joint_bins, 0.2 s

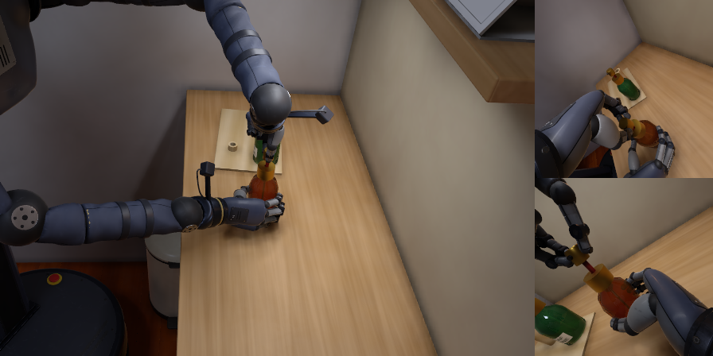R joints 44 -7 -71 46 -121 -1 -120, 591 244 61, -1 94 -34, 100 1 0, 59, tips 14 10 124, 21 82 125, 4 84 126, -13 85 121, -28 80 110. L joints 97 19 -117 66 89 -105 154, 593 241 187, 1 3 -100, 36 -93 -3, 15, tips 14 -32 124, 23 -61 125, 6 -62 124, -10 -43 56, -22 -42 51. Torso joints 797. Base. Camera 843 -598 865, -21 73 -65, 92 37 11

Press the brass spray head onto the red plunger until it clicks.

127 128 130 129 127 129 127 116 128 128 128 128 128 128 128 128 128 128 128 128 128 128 128 128 129 128 128 128 128 128 2 128 128 128 128 128 128 128 128 128 128 128 128 128 128 128 128 128 128 128
